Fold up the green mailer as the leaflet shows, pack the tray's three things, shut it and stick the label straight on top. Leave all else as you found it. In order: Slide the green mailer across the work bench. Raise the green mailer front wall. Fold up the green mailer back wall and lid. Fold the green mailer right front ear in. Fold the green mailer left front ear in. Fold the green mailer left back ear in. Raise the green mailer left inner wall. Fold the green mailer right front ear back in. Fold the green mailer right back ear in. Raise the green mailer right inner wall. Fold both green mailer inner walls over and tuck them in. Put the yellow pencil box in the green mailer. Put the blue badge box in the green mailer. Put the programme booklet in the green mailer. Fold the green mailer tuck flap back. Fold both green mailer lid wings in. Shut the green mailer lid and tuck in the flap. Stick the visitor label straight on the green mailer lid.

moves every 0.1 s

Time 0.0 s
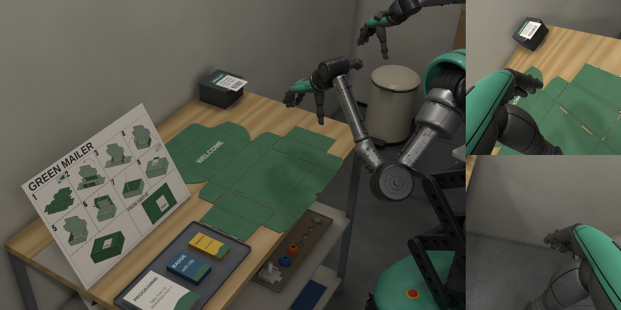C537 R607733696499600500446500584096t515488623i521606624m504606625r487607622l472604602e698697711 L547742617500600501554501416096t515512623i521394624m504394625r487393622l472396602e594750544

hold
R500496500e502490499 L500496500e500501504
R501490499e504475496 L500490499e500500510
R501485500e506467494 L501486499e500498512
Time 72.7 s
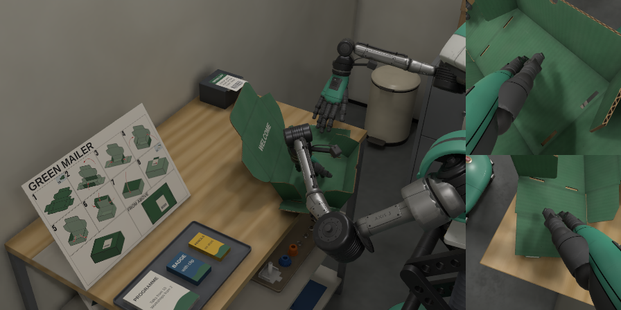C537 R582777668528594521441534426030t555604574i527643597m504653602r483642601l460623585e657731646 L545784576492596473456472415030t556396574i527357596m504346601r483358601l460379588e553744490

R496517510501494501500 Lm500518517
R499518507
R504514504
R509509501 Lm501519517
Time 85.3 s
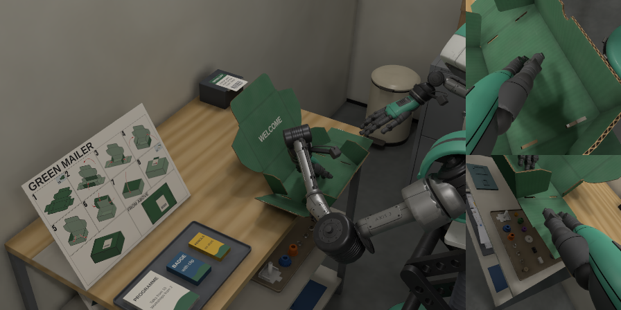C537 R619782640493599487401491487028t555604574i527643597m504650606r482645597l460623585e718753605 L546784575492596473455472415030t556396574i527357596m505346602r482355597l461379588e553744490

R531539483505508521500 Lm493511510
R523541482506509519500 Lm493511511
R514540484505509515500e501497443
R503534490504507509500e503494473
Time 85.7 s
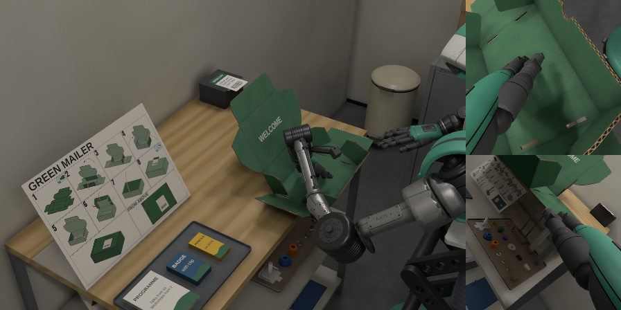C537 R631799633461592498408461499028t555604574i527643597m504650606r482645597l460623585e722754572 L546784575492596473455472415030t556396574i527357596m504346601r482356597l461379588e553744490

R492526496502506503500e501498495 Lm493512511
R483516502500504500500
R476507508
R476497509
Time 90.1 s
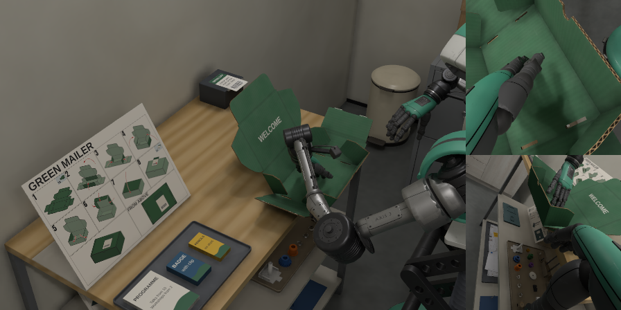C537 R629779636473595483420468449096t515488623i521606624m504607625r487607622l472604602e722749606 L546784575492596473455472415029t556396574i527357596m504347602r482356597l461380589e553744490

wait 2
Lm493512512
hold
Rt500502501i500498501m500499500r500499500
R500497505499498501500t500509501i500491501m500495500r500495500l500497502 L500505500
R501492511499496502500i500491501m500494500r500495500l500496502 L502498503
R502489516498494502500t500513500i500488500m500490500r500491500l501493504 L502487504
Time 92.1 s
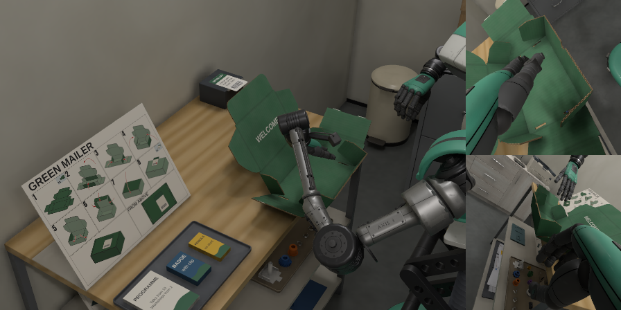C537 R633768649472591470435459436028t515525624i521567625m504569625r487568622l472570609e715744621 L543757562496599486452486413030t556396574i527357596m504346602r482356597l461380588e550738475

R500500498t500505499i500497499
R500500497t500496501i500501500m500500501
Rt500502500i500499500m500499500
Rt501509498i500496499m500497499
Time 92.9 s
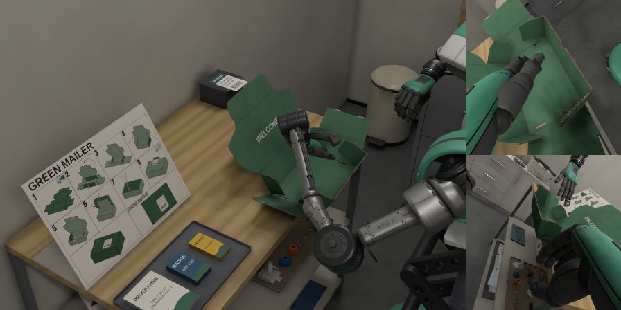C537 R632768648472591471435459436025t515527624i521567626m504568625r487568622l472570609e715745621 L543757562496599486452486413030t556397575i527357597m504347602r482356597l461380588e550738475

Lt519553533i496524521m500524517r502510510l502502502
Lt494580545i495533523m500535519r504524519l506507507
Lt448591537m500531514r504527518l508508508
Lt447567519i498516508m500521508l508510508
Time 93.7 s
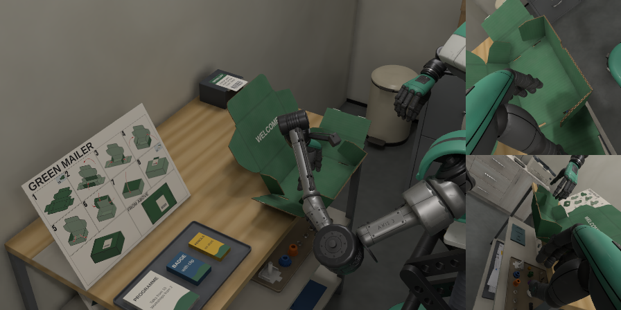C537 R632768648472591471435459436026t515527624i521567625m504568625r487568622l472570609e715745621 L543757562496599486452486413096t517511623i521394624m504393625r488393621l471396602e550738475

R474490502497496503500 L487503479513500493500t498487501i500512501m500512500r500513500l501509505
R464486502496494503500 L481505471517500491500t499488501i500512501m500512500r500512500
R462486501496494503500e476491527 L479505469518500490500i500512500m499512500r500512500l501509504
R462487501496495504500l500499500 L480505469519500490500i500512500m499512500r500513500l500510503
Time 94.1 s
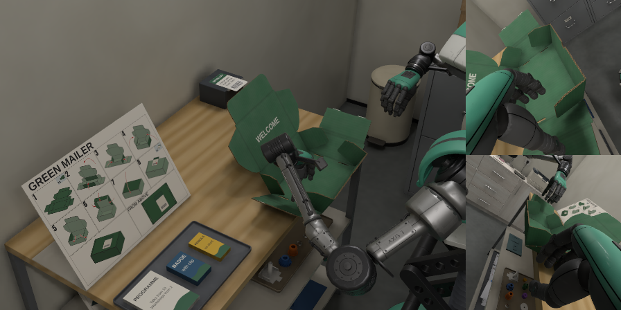C537 R619763648471588463441453434026t515526624i521567625m504568625r487568622l472570609e706742631 L536758552507599508452511413073t515496626i521408626m504407625r488407621l472405607e556740460

R463487502496495505500 L481506470519500490500t500499498i500511500m500512500r500512500l500510502
R463486502496495505500 L481506470518500490500t500494499i500512500m500512500r500512500l500511501
R462486502497495504500 L481506470518500490500t500491500i500512500m500512500r500512500l500512500
R462487502497494504500 L481506470518500490500t500490500i500512500m500512500r500512500l500512500
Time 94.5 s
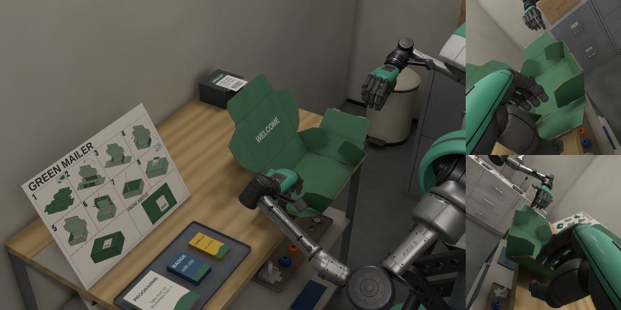C537 R605758649469585456449447433026t515526624i521567625m504568625r487568622l472570609e691742638 L530760541519593532455538419057t515493625i521422626m504421625r488421621l472417609e564743450

R463487502496494504500 L481507471518500490500t500489500i500506500m500507500r500505500l500511500
R473490501 L487505480512500493500t500490500i500505500m500505500r500505500l500505500
R488495501499499501500 L495502492505500497500t500489500m500503500l500503500
R499499500500500501500 L500500499t500496499i500505499m500503499
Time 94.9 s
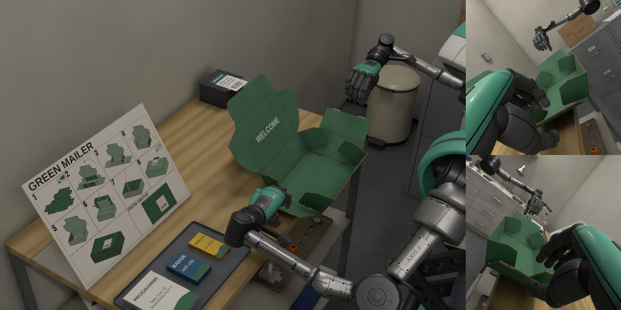C537 R592753649469581451456442432026t515526624i521567625m504568625r487568622l472570609e678743641 L523762531528580552461559429033t515479625i521432626m504431625r488431622l472429609e567746449

Lt500499500i500501500m500501500
R501500500t500501500i500499500m500499500r500498500l500499500 Lt500498500i500501500r500502500l500502500
R498503498t500502500r500496500l500497500 L500501502t500500501i500499500r500501500l500501500
R495508494500501500500t500510498i500495499m500498499l500497500 L499503505499501500500t500494500i500503500m500504500r500504500l500504500
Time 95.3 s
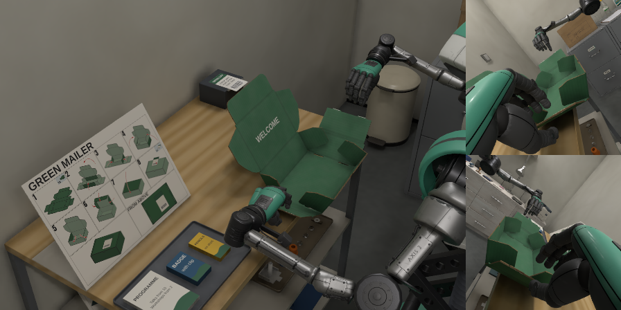C537 R592753649468581451456441432026t515527624i521567625m504567625r487567622l472569609e678743641 L523762531528581552461559429029t515476625i521433625m504432625r488433621l472431609e567746450

R494511491t500503500i500497500m500497500 L500505508t500496499i500502500m500501500
R494512491t500506498i500497499m500498499r500497500l500497500 L501506510t501487497i500506499m500503499r500504500l500504500
R493511490501500500500t500497501i500501501m500501501r500498500l500499500 L504506511t500496500i500502500m500503500
R493510489501500499500t500501501i500497501m500496501r500497500l500497500 L506507512499500501500t500495499i500502499m500502499r500503500l500503500
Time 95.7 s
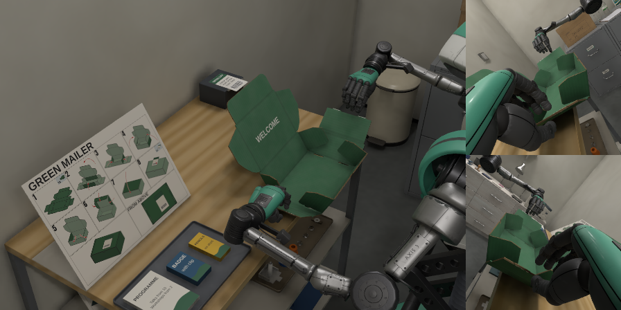C537 R589758645468581451456442432016t515533623i521563625m504565625r487563622l472565609e678746639 L524764536529581551461559429015t516467623i521438625m504435625r488437621l472435609e566747452

R493510489501500499500i500497501 L508508512t499504501i500498500m500500501r500501500l500501500
R493511488501500499500t500503501i500495500m500495500r500497500l500496500 L508508512499500501500t500498500i500503500m500504500r500503500l500503500
R493511488t500505499i500495499m500498499 L509508513499500501500i500502501r500503500
R493510489502500500500t501511497i500493498m500497499 L509507513499500501500m500505500
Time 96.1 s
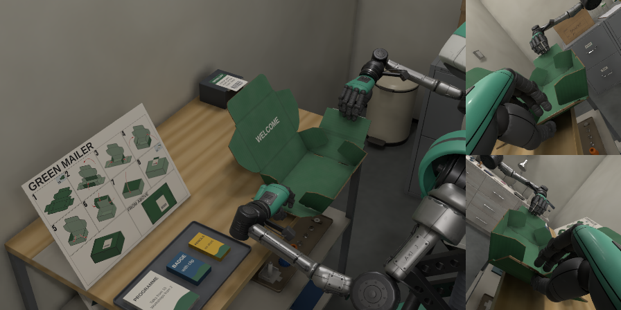C537 R586763640469582452455443431011t515534625i521559626m504561625r487560622l472562609e677748637 L527768541528582549460557428013t515467624i521439625m504439625r488440622l472438609e567749454

R496507492t500501500i500499500m500498500 L506504509t500498500i500501500m500501500
Rr500499500 Lt501490497i500505498m500503499
R500500499i500503501 Lt499499501i500502500m500501500
Rt499500500i500499500m500499500r500498500l500499500e501497502 L500500500t500496499i500503499m500502499r500505500l500504500
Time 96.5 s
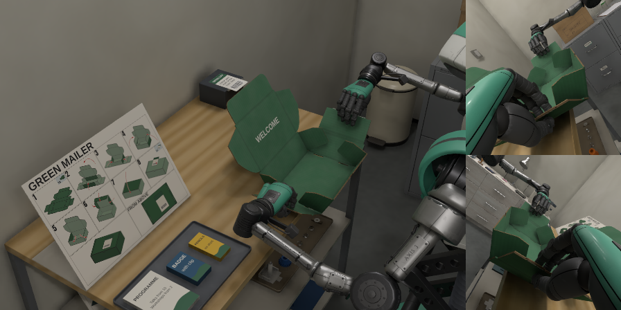C537 R585765638469583454455444430008t515536625i521558626m504559625r487559622l472561609e677749636 L528769543527583549460556428004t516461623i521442624m504442625r488441621l472439609e568750455

Rt500505500i500494500m500495500r500494500l500495500 Lt501490496i500506498m500504499l501505500
Rt500506500i500494500 Lt503476489i499514495m500508497r500505500l501506500
Ri500494500m500495500r500494499l501495500 Lt503475488i499514495m501508497r500504498
Rt500503499i500497499m500499500r500495499l501494500 Lt503477489r501505498
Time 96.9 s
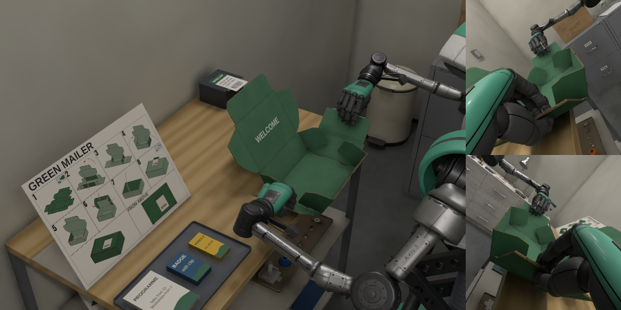C537 R585765638469583453455444430001t515538625i521554626m504555626r487554622l472557609e678748637 L528769543527583549460556428000t516459622i521445624m504444624r487445622l473444609e568750455

Rt501515494i499491496m500497498r500497499l500494500 Lt503477489m501507497r501505498l500501500
Rt503527487i498486493m500494496r501497499 Lt503476489i499513495l500501500
Rt504534483i498486493m500493496r501496498l500498500 Lm500508497
Rt504532484i499485492 Lt503476488l500501500
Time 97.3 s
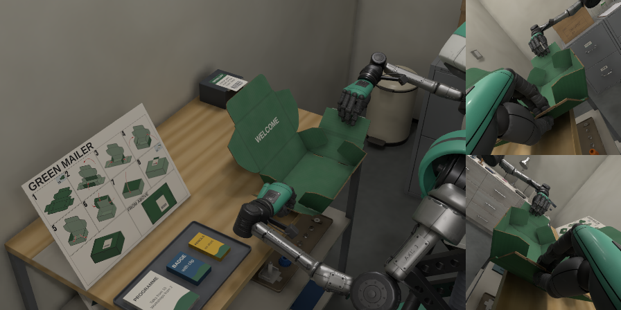C537 R585765638469583453455444430000t514540624i519552626m504553624r487553622l472551610e678748637 L528769543527583549459556428000t516459623i520445624m505445625r488445622l473446609e568750455

Rt505532485i500483492m501493497l501498499
L500500500499500500500
hold
hold
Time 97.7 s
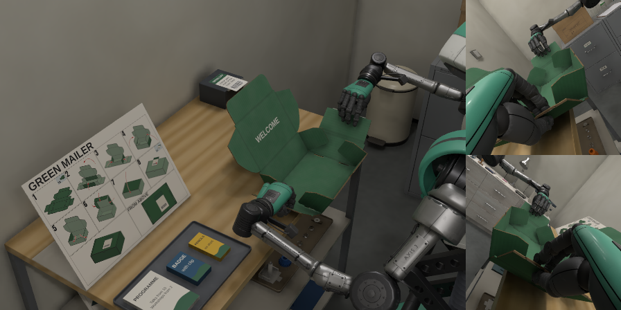C537 R585765638469583453455444430000t517539625i527551625m505552624r487552622l473550609e678748637 L528769543528583549459556428000t515459623i519446624m504445625r488445622l473447609e567750455

hold
R500500500500500499500
R501499501 L501500499
L501500498
hold
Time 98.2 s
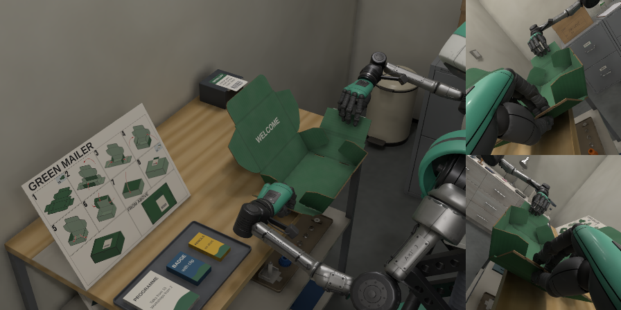C537 R585765638470583453455444430000t517539625i527551625m505552624r487552622l473550609e678748637 L529769543528583549459556428000t515459623i519445625m504445625r488445622l473447609e568750455

Rt502533484i492483492
hold
hold
R497497495505500497500l502499500 L502496505495500503500
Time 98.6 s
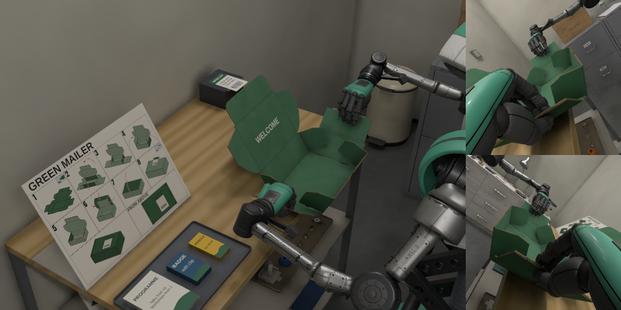C537 R585765638470584454454445430000t516540625i523552626m505552625r487552622l472550609e678748637 L529769543527583548459555427000t515459623i519445625m504445625r488445622l473447609e568750454

R493493489511501492500 L506490512488500507500t503476489i501514494
R491490486515501490500 L509485516484499510500
R490491484516501489500 L510485517483499510500e483483503
R490492484516501489500 L510486518483500510500
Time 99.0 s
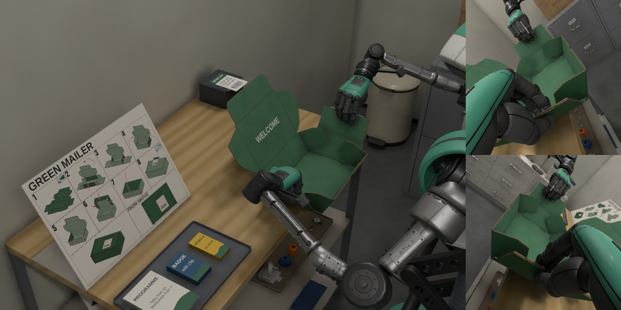C537 R582761633482595474448469421000t515539625i522551626m505552625r487552622l473550609e676744640 L532763549516595527453532418000t516459623i522446624m504445625r488446622l473447609e562745455

R489493483516501489500 L509486518483500510500i498512495
R489494483516500488500 L509488518483499511500
R489495483517501487500 L508489517482499511500
R488498482518501487500 L507492515481500511500
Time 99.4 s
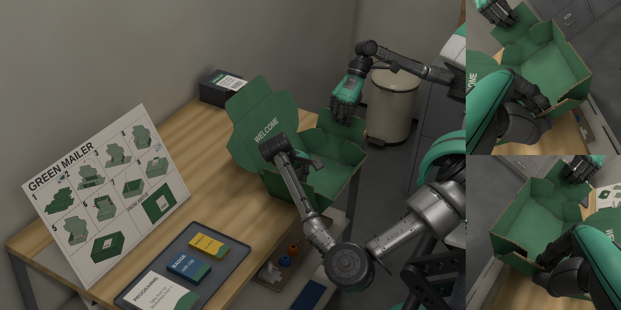C537 R578758627499600499445499417000t515539625i522551626m505552625r487552622l473550609e669739643 L535759556501600501450502413000t516459623i522446625m504445625r488445622l473447609e554739463

R488501482519501486500 L505496513480500512500
R488505482519501487500t504533484i497483492l500499499 L504502512480500513500
R488510482518501487500 L503507512482500512500
R488516483515501489500 L503513511485500509500
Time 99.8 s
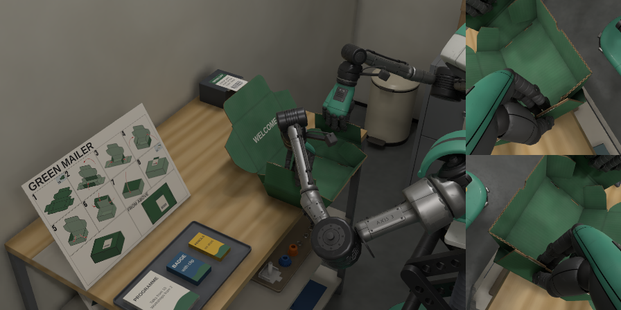C537 R575759620517595526447531421000t515539625i521551625m505552624r487552622l472552609e654736643 L537760559484595474452470418000t516459623i522447624m504446625r488446622l473447609e548735477

R489521486511501492500i498485493m500495498 L502519510488501507500
R492523490507501494500 L502522507491501505500t502475488l500502499
R495524494505501496500 L502523505494500504500
R497520496502501498500t504534483i495484492m500496498l500493498 L501518504t502476488m500506497l501505498
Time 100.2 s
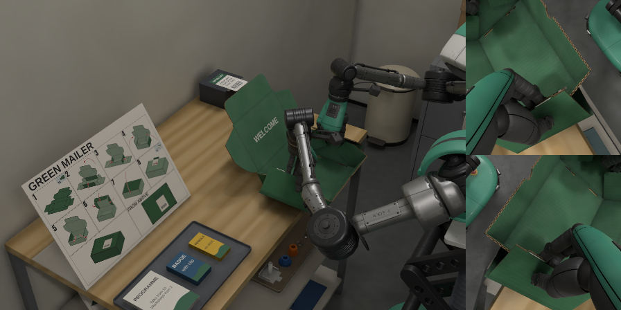C537 R573766618525590537449544426000t515536625i525549625m505551624r487552622l473555610e646736640 L538766561478590462454456423000t516459623i522447624m504446625r488445622l472443610e548736484

hold
Rt504536483i496486493m500495497r501496498l500495498
R497506497498500502500l502494498 Li499509496m500504498l502506498
hold
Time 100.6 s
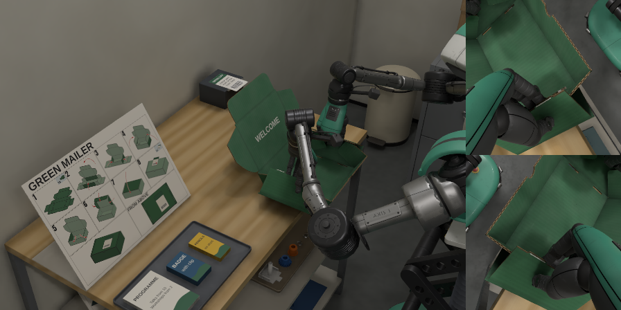C537 R573768617527588538450547427000t513535625i517549624m505550624r488551621l471555610e646737639 L538768561477589461454455423000t516461623i522448624m504447624r488446622l472443610e548736485

hold
R497501499496500503500t506534486m500497498r500498499l502496499 L498502499503500498500t502477490i499508496l501505499
R497497500494500504500t502516495i502494497m500498499r500499500l501498499 L497498497506500496500t501489496i499503498m500502499r500501499l501502499
R498494501493500505500t500499500i500500499m500501500r500501500l500501500 L495494495508500495500t500501500i500501500m500500499r500499500l500499500
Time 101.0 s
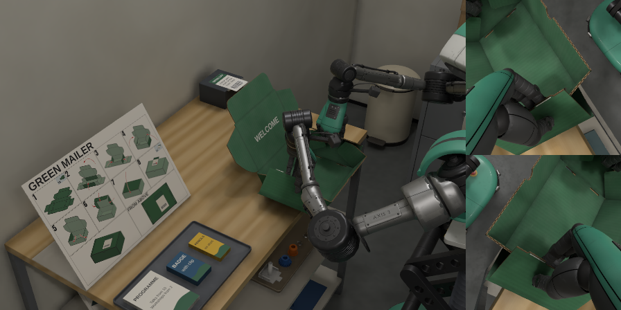C537 R573767617526590536449544426000t513535625i517549624m504550624r488552622l471556611e646737640 L538767561479591464453458422000t516460623i522447624m504447625r488446622l473443610e548736483

R500491501493500506500i499500500 L495492493509500495500i500501500m500500499
R502489502491500507500t500499500i499501500m500501500l500501500 L494491490511500494500t500502500i501500500m500499500r500499500l500499500
R503487504489500508500 L493491488513500492500i500500499
R503486506488500509500t500499500i500503500m500503500r500503500l500503500 L492491486514500491500t500501500i500498500m500498501r500498500l500497500
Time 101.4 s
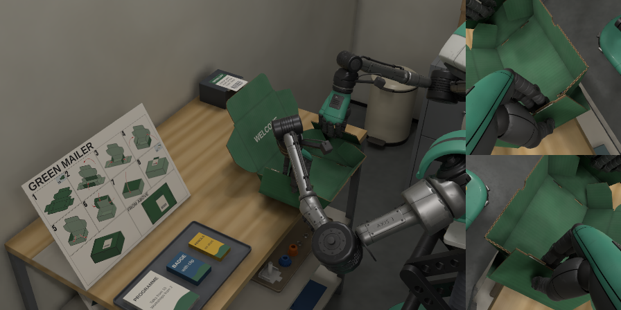C537 R573762618517595525446530422004t513533626i517551624m504551624r488552621l471557611e651737641 L535763558487597478450474417002t516463623i522447624m504446624r488444622l473442610e549736475

R504486506487500509500i500504500m500503500r500504500l500503500 L491491485514500491500t500503500i500496500m500496500r500496500l500496500
R504485506487500509500t501494499i500509500m500507500r500510500l501509499 L491489485513500492500t500509500i500490500m500490500r500492500l500490499
R504483505487500509500t501501499i501504501m500504501r500504500l501504499 L492486487511500493500t500504501i499495501m500495500r500495500l500496499
R503482505487500509500t501497499i502508501m500508501r500507500l501507499 L494484490508500495500t499508501i499491501m500492501r500492500l500493499
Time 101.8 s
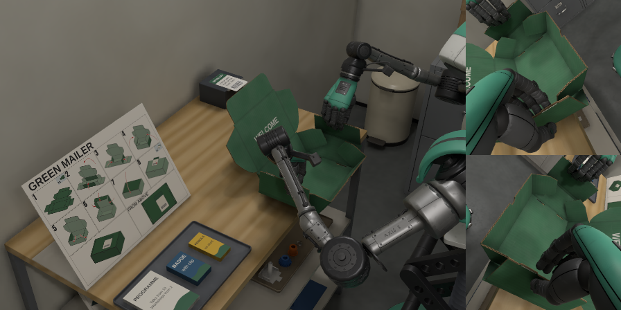C537 R574755620502600504443505418013t514530625i518557625m504558625r488560621l472564610e659738643 L532757552499600499449498414016t516469624i522439625m504438625r488438622l473434609e552737465

R503483505487500509500t501501500i502504501m500504501r500503500l500502499 L495482493505500496500t499504501r500495500
R504483506487500509500t501494499i503510500m500509500r500508500l500506500 L495482497502501498500t500505500i500493500m500494500r500494500l500494500
R505484507487500509500t501499500i502503500m500502500r500502500l500501500 L495483502500503501500t500501500i500498500m500498500r500498500l499499500
R509490512488500508500t501494500i501507500m500507500r500506500l500505500 L495487510499507504500t500503500i500497500m500497500r500497500l499498500
